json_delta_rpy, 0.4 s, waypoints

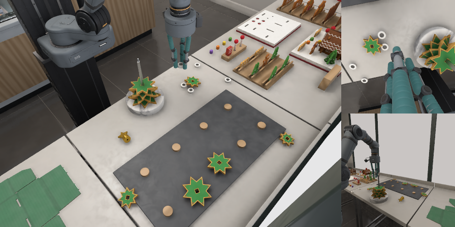R 552 212 169, 1 1 -100, 50 -86 0, 25. Base. Camera 1048 -295 725, -48 42 -77, 69 72 -3

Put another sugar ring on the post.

{"arm": {"position": {"x": -62.7, "y": -123.2, "z": 84.1}, "rotation": {"roll": -0.4, "pitch": 0.6, "yaw": 0.0}, "grip": 0.15}}
